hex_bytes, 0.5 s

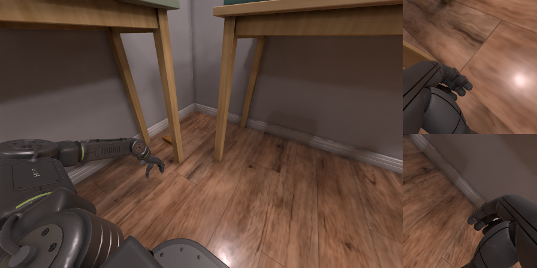R 548 299 113, 7 99 12, 46 -14 88, 66, tips 13 0 104, 17 79 106, 4 79 105, -11 79 102, -23 77 91. L -245 584 449, -17 95 -27, -72 -31 -63, 66, tips 13 0 104, 18 -79 105, 4 -79 105, -11 -79 102, -24 -80 90. Base. Head 33 36. Camera 697, 0 59 81, 100 0 0

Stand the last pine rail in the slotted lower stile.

8018008008008008002C28008008008008008008008008008008008008008008008007FF8018008008002CD800800800800800800800800800800800800800800800B7C9B3889800800
